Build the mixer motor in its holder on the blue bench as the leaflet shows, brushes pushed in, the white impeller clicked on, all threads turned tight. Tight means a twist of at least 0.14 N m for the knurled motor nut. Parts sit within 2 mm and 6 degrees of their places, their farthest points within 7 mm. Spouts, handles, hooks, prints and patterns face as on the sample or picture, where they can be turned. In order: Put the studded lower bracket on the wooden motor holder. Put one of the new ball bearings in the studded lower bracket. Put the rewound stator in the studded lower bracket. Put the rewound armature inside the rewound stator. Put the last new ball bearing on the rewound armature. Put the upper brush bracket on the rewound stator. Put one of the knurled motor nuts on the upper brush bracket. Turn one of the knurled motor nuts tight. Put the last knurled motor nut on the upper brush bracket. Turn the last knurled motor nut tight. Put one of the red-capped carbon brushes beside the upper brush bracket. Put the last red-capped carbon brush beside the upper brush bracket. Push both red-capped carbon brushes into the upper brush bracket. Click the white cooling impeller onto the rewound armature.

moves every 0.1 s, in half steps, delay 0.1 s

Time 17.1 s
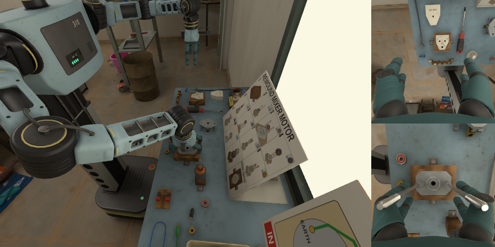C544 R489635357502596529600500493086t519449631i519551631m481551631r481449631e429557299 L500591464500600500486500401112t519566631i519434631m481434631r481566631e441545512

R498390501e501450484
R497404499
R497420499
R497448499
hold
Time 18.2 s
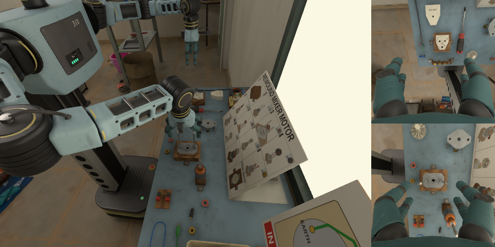C544 R489613357501596529600501493086t519449631i519551631m481551631r481449631e428547294 L500591464500600500486500401112t519566631i519434631m481434631r481566631e441544512

R471442439479500501500
R463424418472500502500
R456410403468500502500
R455408400466500503500
R459418413468500502500
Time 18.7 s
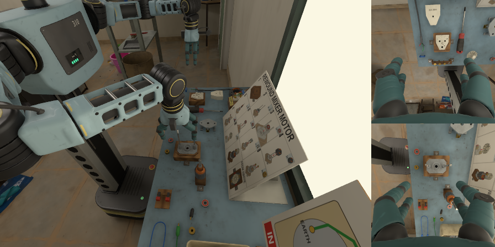C544 R484602345501599516600500493086t519449631i519551631m481551631r481449631e423541289 L500591464500600500486500401112t519566631i519434631m481434631r481566631e441544513

R467436431475500503500
R479460457483500501500
R489478477
hold
hold
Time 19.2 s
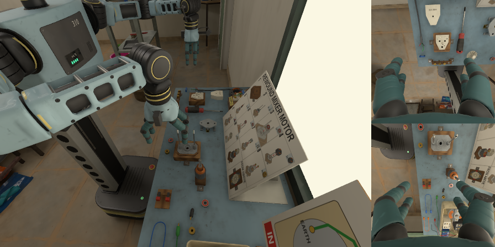C544 R479590332500600500600500493086t519449631i519551631m481551631r481449631e418536285 L500591464500600500486500401112t519566631i519434631m481434631r481566631e441544512

hold
hold
L496500495498500501500
L494504478492496502500
L487512444478488504500
L474518399459474511500
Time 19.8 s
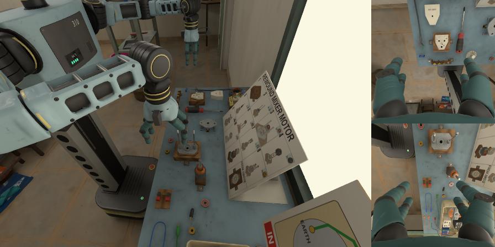C544 R479590332500600500600500493086t519449631i519551631m481551631r481449631e418535285 L500591464499600499487499401112t519566631i519434631m481434631r481566631e441545512

L457518350439460520500e508520489
L439506306422442537500e511522486
L421484272407426560500e510530484
L409450253399408590500e510540480
L409412253395392625500e509550476
